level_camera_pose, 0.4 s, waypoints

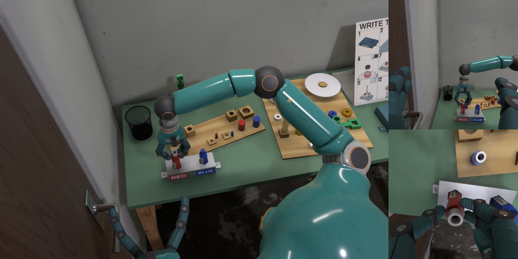R -126 951 683, -1 100 0, 94 1 35, 24, tips 0 -21 145, 12 19 146, -12 23 147. L -130 640 321, -18 -11 98, 98 3 19, 126, tips 0 75 145, 12 -74 147, -12 -74 147. Base. Camera 1068, -5 77 64, 100 6 0
R469738421499600500594501535024t500500500i500500500m500500500 L468660330482489598598503519126t500500500i500500500m500500500 B500500500

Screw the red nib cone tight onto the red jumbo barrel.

R469738420499600500594501535042t500492500i500511501m500506500
